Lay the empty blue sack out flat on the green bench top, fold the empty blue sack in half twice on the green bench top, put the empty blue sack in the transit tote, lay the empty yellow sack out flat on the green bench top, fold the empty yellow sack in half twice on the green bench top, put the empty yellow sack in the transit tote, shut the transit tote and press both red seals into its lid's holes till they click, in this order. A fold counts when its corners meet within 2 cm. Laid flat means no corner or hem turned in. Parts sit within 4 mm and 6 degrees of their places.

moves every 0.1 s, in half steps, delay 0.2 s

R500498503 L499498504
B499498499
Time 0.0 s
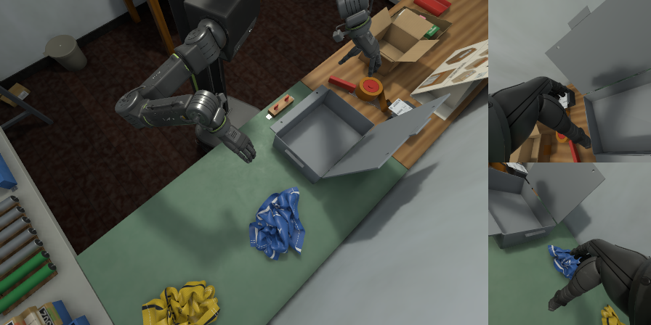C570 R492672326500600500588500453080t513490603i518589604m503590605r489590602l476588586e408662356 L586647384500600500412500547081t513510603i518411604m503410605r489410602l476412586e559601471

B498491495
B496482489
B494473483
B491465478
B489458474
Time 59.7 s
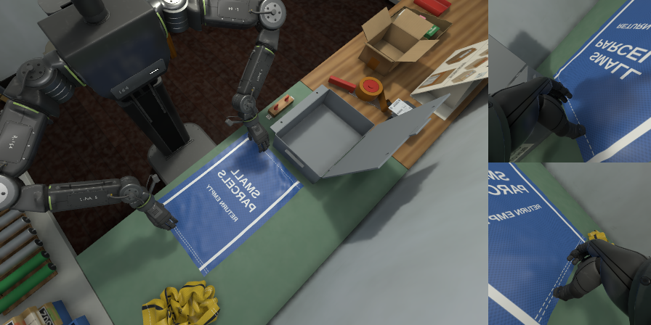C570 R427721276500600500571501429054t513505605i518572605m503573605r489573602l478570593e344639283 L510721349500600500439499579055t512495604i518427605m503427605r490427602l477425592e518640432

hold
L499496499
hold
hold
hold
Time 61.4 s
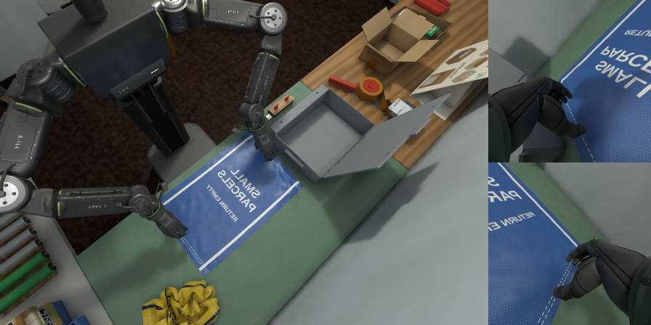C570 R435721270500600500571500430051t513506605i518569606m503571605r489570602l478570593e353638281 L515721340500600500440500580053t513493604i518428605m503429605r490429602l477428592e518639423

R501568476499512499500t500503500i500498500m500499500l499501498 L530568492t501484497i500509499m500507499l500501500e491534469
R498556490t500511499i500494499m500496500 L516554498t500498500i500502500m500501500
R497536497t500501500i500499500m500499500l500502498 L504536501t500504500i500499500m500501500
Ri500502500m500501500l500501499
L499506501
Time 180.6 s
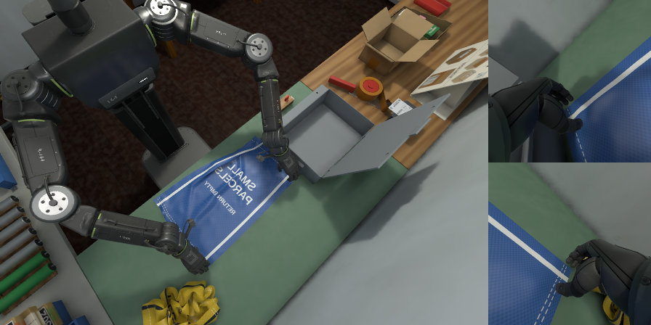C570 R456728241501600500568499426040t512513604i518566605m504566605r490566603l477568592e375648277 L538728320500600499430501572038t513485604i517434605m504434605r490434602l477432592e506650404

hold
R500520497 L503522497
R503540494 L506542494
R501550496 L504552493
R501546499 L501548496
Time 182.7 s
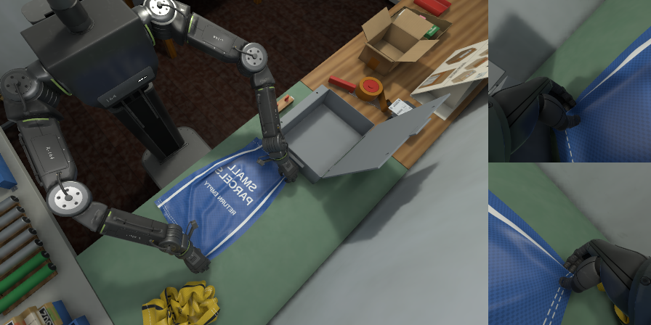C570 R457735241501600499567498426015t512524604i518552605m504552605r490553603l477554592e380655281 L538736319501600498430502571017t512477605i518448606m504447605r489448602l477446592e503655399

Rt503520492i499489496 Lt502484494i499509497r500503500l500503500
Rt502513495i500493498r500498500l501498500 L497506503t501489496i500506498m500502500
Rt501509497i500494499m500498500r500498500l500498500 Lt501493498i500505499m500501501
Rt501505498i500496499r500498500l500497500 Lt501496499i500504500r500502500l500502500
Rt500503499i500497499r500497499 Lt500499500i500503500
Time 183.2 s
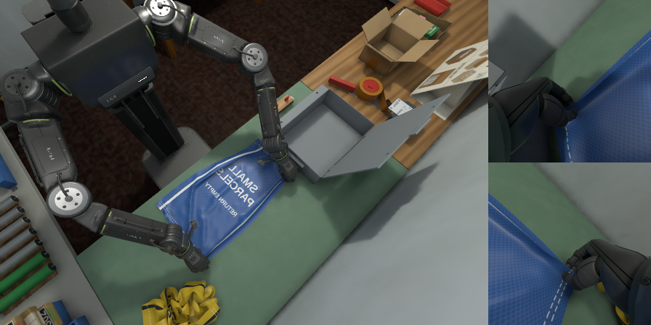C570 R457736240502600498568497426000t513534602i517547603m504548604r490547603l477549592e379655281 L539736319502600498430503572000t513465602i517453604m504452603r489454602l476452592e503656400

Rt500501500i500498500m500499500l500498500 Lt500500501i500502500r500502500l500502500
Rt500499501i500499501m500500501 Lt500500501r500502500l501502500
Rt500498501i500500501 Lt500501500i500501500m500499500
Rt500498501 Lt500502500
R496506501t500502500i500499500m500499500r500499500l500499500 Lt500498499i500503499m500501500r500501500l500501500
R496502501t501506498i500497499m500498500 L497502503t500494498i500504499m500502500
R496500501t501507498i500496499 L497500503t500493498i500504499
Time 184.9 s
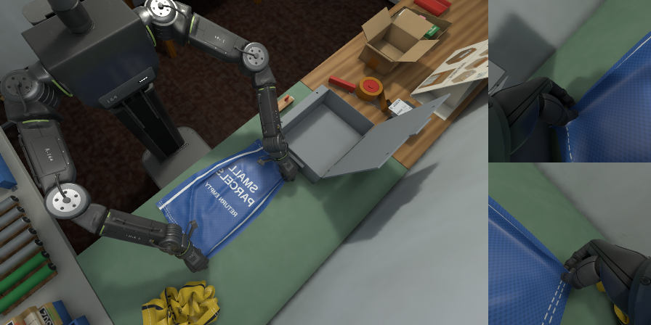C570 R457735240502600498567498426001t513532604i518544605m503546605r490541602l476543592e378654280 L539736319502600498430502571000t513467603i518455605m504454604r489458603l477456592e503655400

R497498503
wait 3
R486456514 L489456509
R475414526501500501500e454440467 L479412516500502500500
R467376537 L472374523501504501500i500506498
R460362542501502501500 L467360526501506501500e527424559
R457358545503502503500 L465358528503506503500e521426556
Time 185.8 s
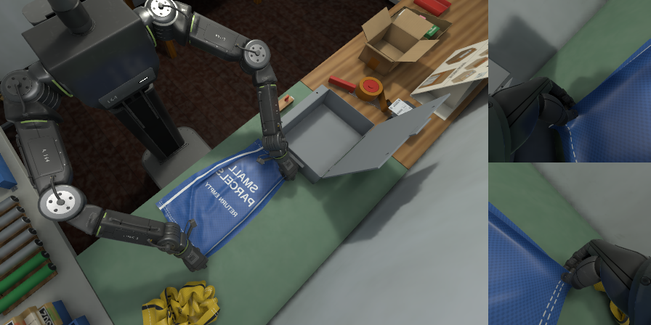C570 R456731242502600498567498426001t513532604i517545605m503546605r490541602l476542592e375651278 L538731320502600498430502571000t513467603i517454605m503454604r489459603l477457592e505653403

R457360545 L464360529503506503500t501493498e515430556
R456362546506500506500 L462362533504506504500e511434552
R451366550507500507500 L458366540507506507500m500502500r500501500
R446368556512500511500 L451368548512504511500l500501500
R442372560514500514500 L444372555514502514500m500502500
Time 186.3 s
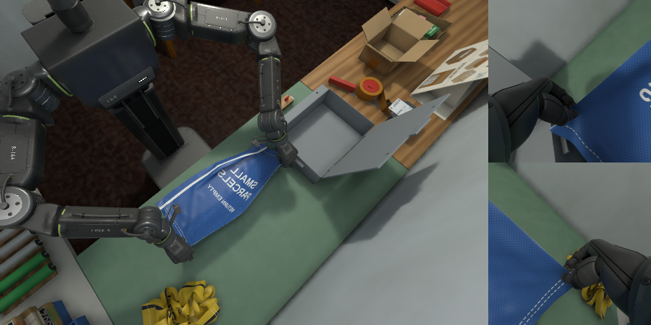C570 R448704250501600499566499425000t513532604i517545605m503546605r490541602l476542592e360635272 L532704325501600499433501574000t513467604i518454605m503454604r489459603l477457592e509639416

R439376563517500517500e455434504 L440376559517502517500t500492497
R436380563519500518500e458436506 L438378565517500517500i500507498m500502499
R435380565519500518500e459428511 L436380566519500518500e492442537
R435382565519498518500e462416516 L435380568520500517500e489430534
R433382566519498518500e465402525 L435382568520502517500r500501500e486420531
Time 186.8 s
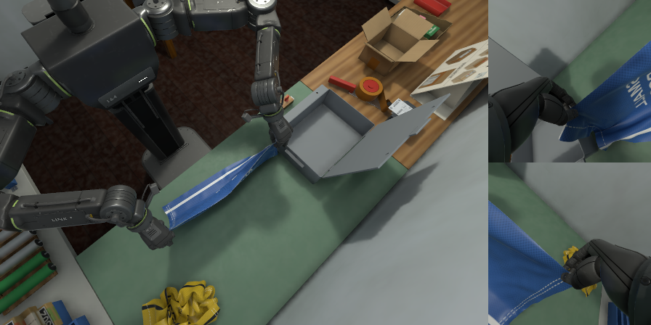C570 R437679262493599508566510425000t512532603i517545605m503546605r490541602l476542592e349622272 L522679336493599508434490574000t513466604i518454606m503455605r489460603l477458592e509628426

R433382566519500518500e465394533 L435382568520502517500e481414529
R433382566519500518500e465392542 L435382568519502518500e472400532
R436386563519500518500e467400546 L438386565519500518500e462390530
R453416546e477426536 L456416549e468410522
R471450527509500508500 L474450530
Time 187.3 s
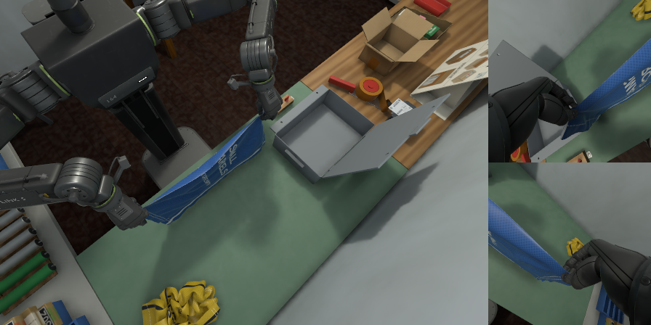C570 R426658273484597518564525427000t512532603i517545605m503546605r490541602l476542592e341604277 L510659348484597518436476573000t513466604i518455606m503456604r489460603l477458592e506613434

Ll500501500
R497494503
hold
L499498501501500501500
hold
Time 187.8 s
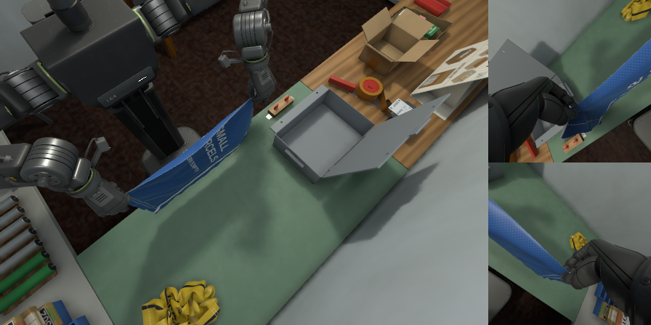C570 R419646281477594525562534429000t512532603i517545605m503546605r490541602l476542592e338594282 L504646356478594525437467570000t513466604i518455606m503456604r489461603l477459592e502602437

hold
hold
hold
hold
hold
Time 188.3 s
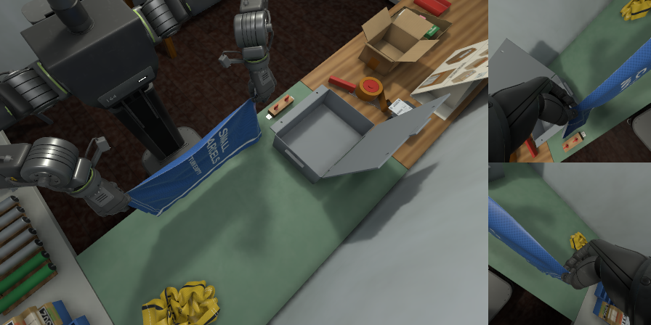C570 R419645281477594525562534430000t512532603i517545605m503546605r490541602l476542592e338594282 L504646356477594525438466570000t513466604i518455606m503456604r489461603l477459592e502602437

hold
hold
hold
hold
hold
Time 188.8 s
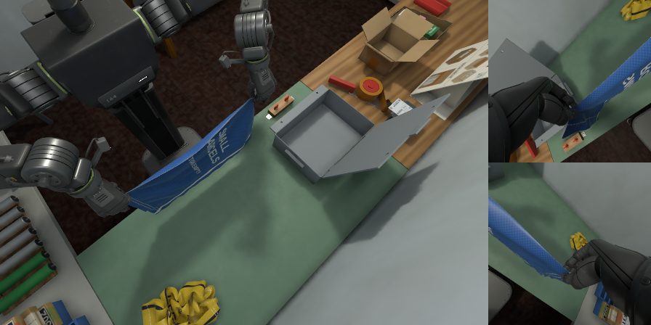C570 R419645281477594526562534430000t512532603i517545605m503546605r490541602l476542592e338594282 L504646356477594526438466570000t513466604i518455606m503456604r489461603l477459592e502602437

hold
hold
hold
hold
hold
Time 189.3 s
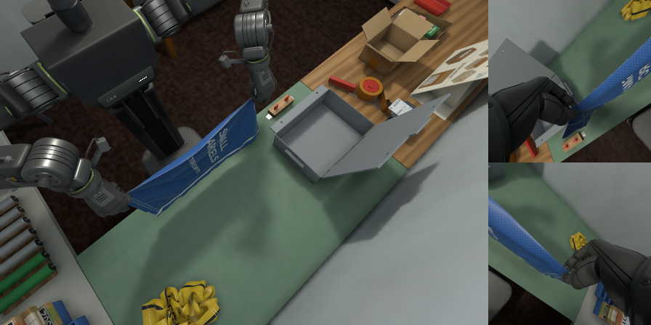C570 R419645281477594526562534430000t512532603i517545605m503546605r490541602l476542592e338594282 L504646356477594526438466570000t513466604i518455606m503456604r489461603l477459592e502602437

hold
hold
hold
hold
hold
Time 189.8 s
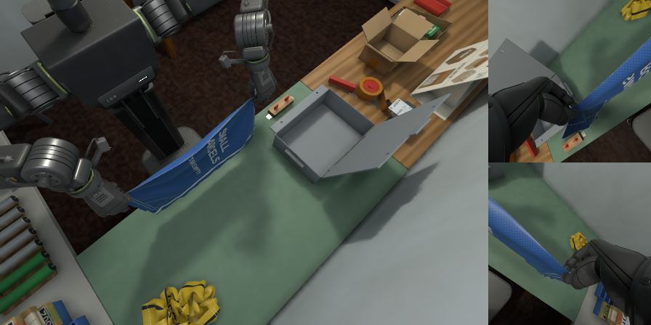C570 R419645281477594526562534430000t512532603i517545605m503546605r490541602l476542592e338594282 L504646356477594525438466570000t513466604i518455606m503456604r489461603l477459592e502602437

hold
hold
hold
hold
hold
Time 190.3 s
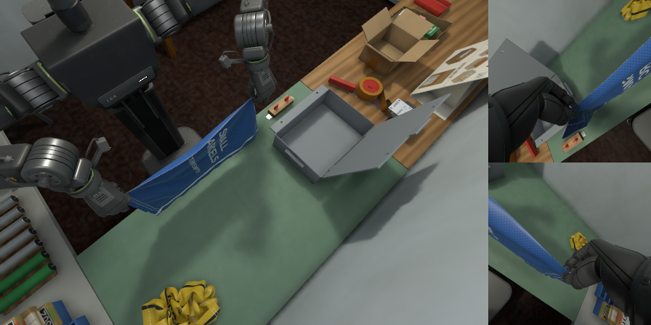C570 R419645281477594526562534430000t512532603i517545605m503546605r490541602l476542592e338594282 L504646356477594525438466570000t513466604i518455606m503456604r489461603l477459592e502602437

hold
hold
hold
hold
hold
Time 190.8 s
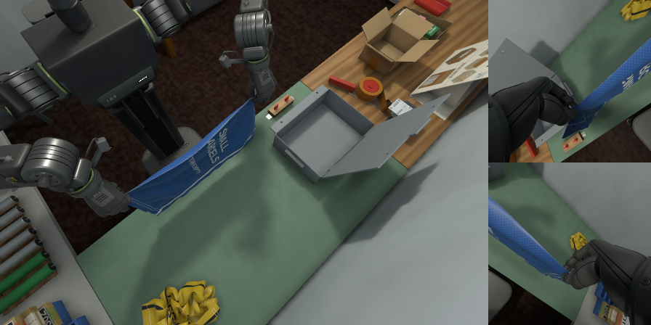C570 R419645281477594526562534430000t512532603i517545605m503546605r490541602l476542592e338594282 L504646356477594525438466570000t513466604i518455606m503456604r489461603l477459592e502602437

hold
hold
hold
hold
hold
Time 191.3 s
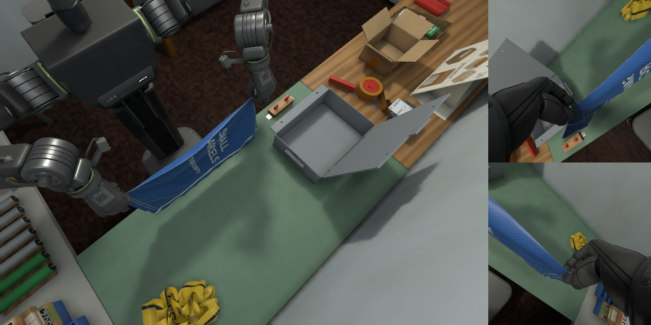C570 R419645281477594526562534430000t512532603i517545605m503546605r490541602l476542592e338594282 L504646356477594525438466570000t513466604i518455606m503456604r489461603l477459592e502602437

hold
hold
hold
hold
hold
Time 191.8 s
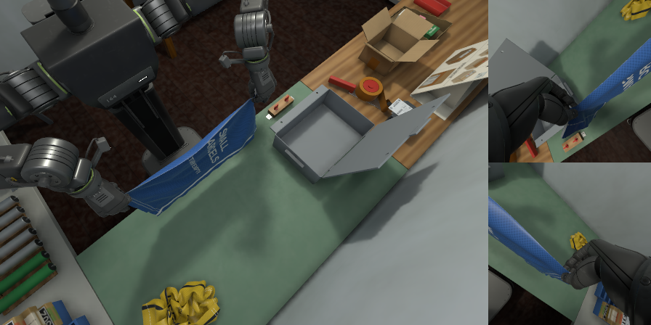C570 R419645281477594526562534430000t512532603i517545605m503546605r490541602l476542592e338594282 L504646356477594525438466570000t513466604i518455606m503456604r489461603l477459592e502602437

hold
hold
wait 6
R469512532504494504500e482492510 L467512532504508501500e492500523
R440526565507486507500e461496512 L439524563509514506500e484506546
R417536592510482510500e445506514 L413536591511520508500e477506567
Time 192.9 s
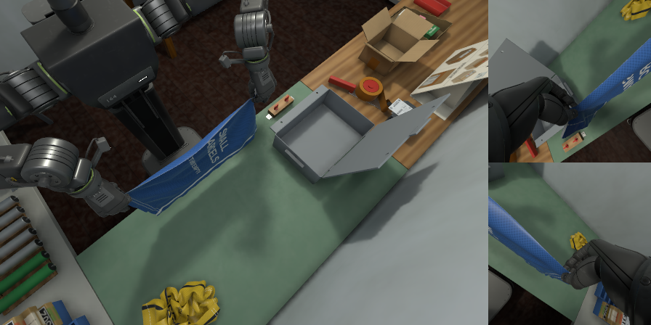C570 R419645281477594526562534430000t512532603i517545605m503546605r490541602l476542592e338594282 L504646356477594525438466570000t513466604i518455606m503456604r489461603l477459592e502602437

R406542604512478511500e444518507 L404540602514522511500e472510570
R408552601513478515500 L407550599516522512500e477516564
R417568589516480518500 L415566588519520515500e484522548
R442594563519486521500 L440594562523514517500e503530517
R470618534520492522500 L467618535526508517500e521534484
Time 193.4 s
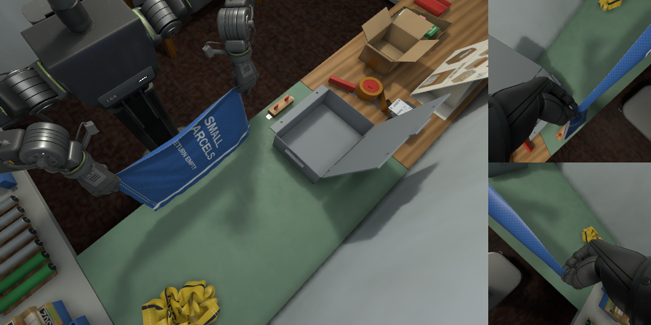C570 R407651295470591527567540438000t512532603i517545605m503546605r490541602l476542592e328596284 L491651369477591533446460574000t513466604i518455606m503456604r489461603l477459592e498604449

R500628500516500518500e553542465 L500628500520500511500e532526453
R526626473507506510500e563546463 L526626473511494505500e536528440
R546612447497512497500 L549612447497488497500e534534439
R561598431487516488500e552550472 L562598432486484489500e532548444
R569588420483518481500e545562474 L572586422479482485500e529552447
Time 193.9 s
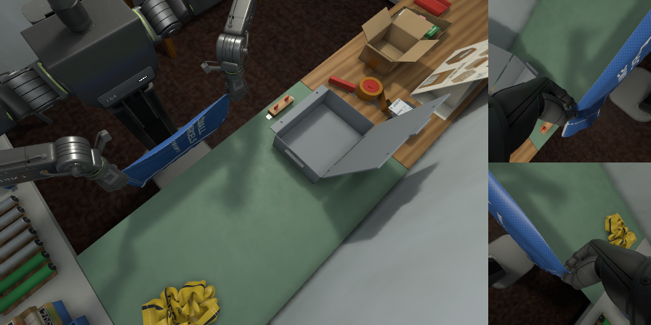C570 R399673303456582536564557448000t512532603i517545605m503546605r490541602l476542592e333603279 L484674378471583548456444570000t513466604i518455606m503456604r489461603l477459592e501609446

R575582417480518478500e543566475 L576580418476482482500e525554449
R578578411478518476500e541572478 L580576414474482481500e522548443
R580574408477516475500 L582574409473484479500
R582568407474512472500 L583568408470488476500
R583564405471506472500 L585564407468494475500
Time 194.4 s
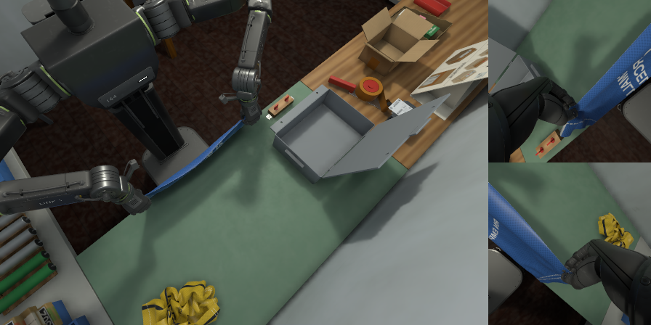C570 R413692288468589532562545436000t512532603i517545605m503546605r490541602l476542592e343614274 L498692362473589536444455570000t513466603i518455606m503456604r489461603l477459592e507618434

R585560407470504471500 L586558408467498471500
R586556405468502469500 L587554406467500471500
R586556405468502469500e557550499 L589554405467500471500e506540431
R586556405467500468500e542534499 L587554404467500471500e501544426
R586556405467500468500 L587556404466500470500
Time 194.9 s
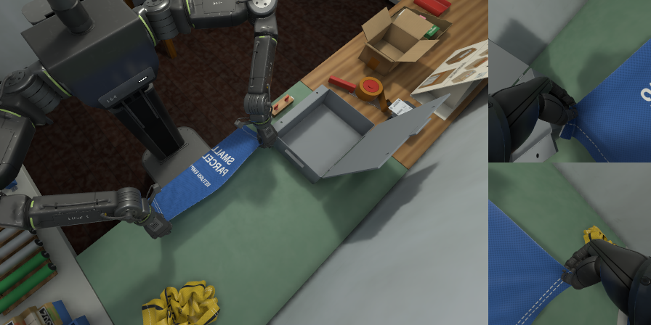C570 R430706268485597517565523427000t512532603i517545605m503546605r490541602l476542592e353624272 L515706343486598517436478573000t513466603i518454606m503455604r489461603l477459592e510625422

R585560407464500468500 L585558407464498468500
R579564415463500467500 L578562414461498465500
R568572427463500467500 L565570427463500467500
R543578453476500476500 L543576453476500476500
R518580478491500492500 L519580480491500492500e478566457
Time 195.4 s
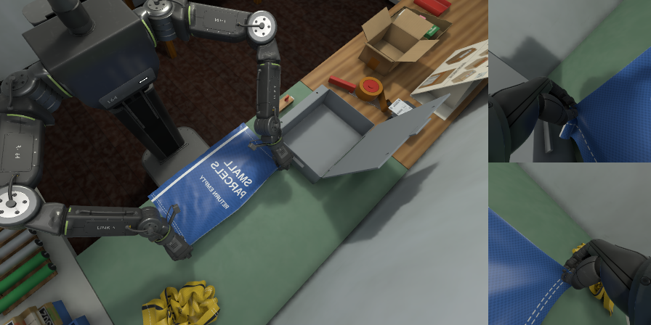C570 R446716250502600497566497425000t512532603i517545605m503546605r490541602l476542592e365636273 L530716325502600498434503575000t513466603i518454606m503455604r489461602l477459592e509637408

R490570507509500506500 L494570509507500507500
R475556526517502514500 L476556527514500514500
R474534527 L476534527513500512500
R482516519509500508500 L483516520
hold
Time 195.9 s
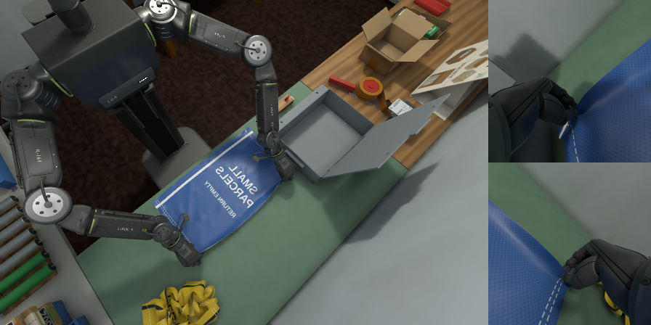C570 R451733244509599490566486426000t512532603i517545605m503546605r490541602l476542592e371649276 L536733319509599489435514575000t513466603i518454606m503455604r489461602l477459592e506648401

hold
hold
hold
hold
R501502499503502503500t501505499i500498499m500499500r499503501l500502500 L499502499504498504500t501495498i499504498m500499500r500497500l499497501
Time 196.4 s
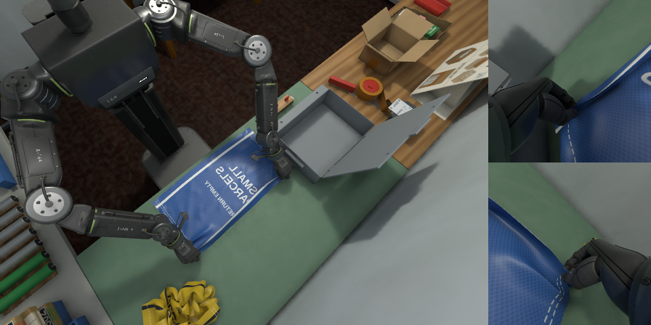C570 R449735246506600494566492426000t512532603i517545605m503546605r490541602l476542592e371648276 L534735321506600493434509575000t513466603i518454606m503455604r489461602l477459592e506648401

R504504496506502506500t501493501i500510501m500510501r499511502l497511502 L501504496507498507500t500508501i499492500m500488502r499485502l497488502
R507508493507500507500t500479502i500523501m500522501r499526502l499525501 L504506493510498507500t500523501i499479500m500477501r497469502l499475501
R507508490507500507500t500474501i500526500m500525500r499526500l500526500 L507506493510500507500t500528501i500476500m500475500r499472500l501471499
R507508490506500506500t501473500i500520499r501519499l503517499 L510506490i500476499m500478499r501481498l503480498e491502469
R507510490t501475499l502511498 L510506490504500504500t500516500i500485498m500487499r502492497l502489498e491508478
R508508489t501479498i500503499r501506499 L511504488t500512499i500495499m500496500l501495499
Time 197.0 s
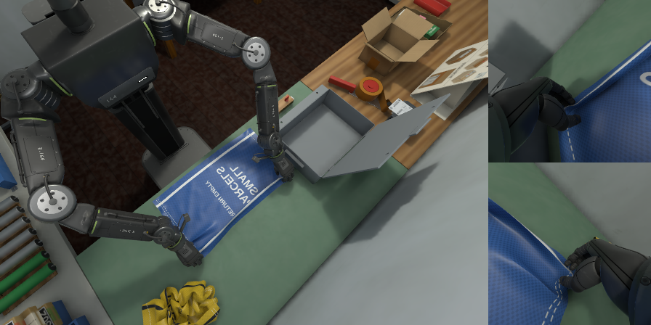C570 R450735245503600497566496425029t512522604i517564606m503564606r488562604l475563594e374647277 L535736320503600497434504575031t513481604i518438606m503436605r487435605l475437594e505646397

R510508487t501484498 L511504488t500510499i500501500m500501500
R510508484 L513504490m500503501
R510506484 L513502490
R510504484500500500500t500500501 L514502488t500495501i500503501r500504500l500505500
R510504484t499505502m500503501e516520510 L514502488t500488501i500505500m500500501r500506500l500506500
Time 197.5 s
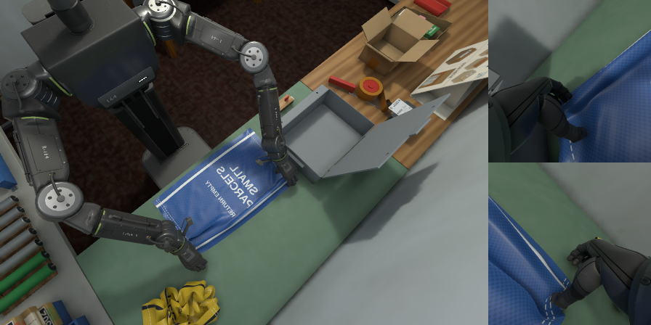C570 R452736243501600499566499425062t513497603i517573605m503571605r490573603l476574592e378647278 L537736318501600499434501575059t513498604i518426605m503427604r489427602l477425592e504647393

R510504484t499508502m500504501 L512502487t500495501i500499500m500498500r500499500l500501500e490516485
R510506484t499509501 L511504488t500498500l500496500e490520485
R510506484t499510500m500503500 L514504488m500497500e488520483
R511506486t499510500 L514504488
R511506486t499509499 L514504488t500498500
